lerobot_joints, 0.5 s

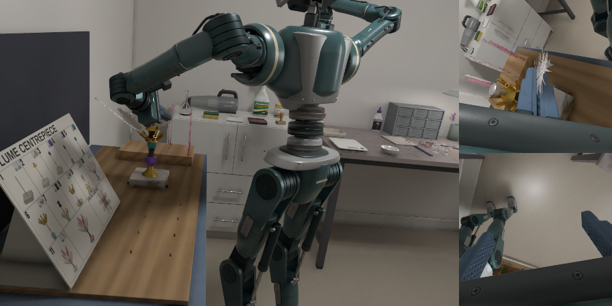R joints 17 124 -4 99 125 -99 6, 313 -475 502, 0 0 -100, 0 -100 0, 110. L joints 73 129 -105 108 -23 80 1, 170 427 287, 29 -84 -45, -60 20 -77, 1. Torso joints 490. Base. Camera -784 1070 548, 69 -66 -30, -66 -74 11
{"right_j1.pos": 17.3, "right_j2.pos": 123.6, "right_j3.pos": -3.9, "right_j4.pos": 99.4, "right_j5.pos": 124.6, "right_j6.pos": -98.7, "right_j7.pos": 5.9, "right_grip.pos": 100, "left_j1.pos": 72.8, "left_j2.pos": 128.5, "left_j3.pos": -105.3, "left_j4.pos": 107.8, "left_j5.pos": -23.0, "left_j6.pos": 79.7, "left_j7.pos": 1.0, "left_grip.pos": 1, "t1.pos": 489.7, "forward.pos": 0.0, "left.pos": 0.0, "turn_left.pos": 0.0}

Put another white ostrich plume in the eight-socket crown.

{"right_j1.pos": 17.3, "right_j2.pos": 123.6, "right_j3.pos": -3.9, "right_j4.pos": 99.4, "right_j5.pos": 124.6, "right_j6.pos": -98.7, "right_j7.pos": 5.9, "right_grip.pos": 100, "left_j1.pos": 73.0, "left_j2.pos": 127.0, "left_j3.pos": -106.0, "left_j4.pos": 107.3, "left_j5.pos": -22.7, "left_j6.pos": 79.0, "left_j7.pos": 0.8, "left_grip.pos": 0, "t1.pos": 489.7, "forward.pos": 0.0, "left.pos": 0.0, "turn_left.pos": 0.0}
